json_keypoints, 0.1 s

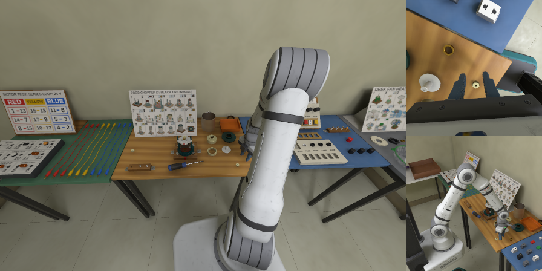R 433 -197 56, 1 0 -100, -94 -34 -1, 33. Base. Camera 3 133 710, 69 -15 -71, -21 -98 0
{"arm": {"points": [432.3, -197.5, 176.0, 458.1, -188.1, 56.1, 407.9, -206.0, 55.8]}, "base": [0.0, 0.0, 0.000]}

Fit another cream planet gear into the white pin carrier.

{"arm": {"points": [430.5, -190.4, 170.7, 455.1, -180.5, 50.7, 405.2, -199.1, 50.8]}}
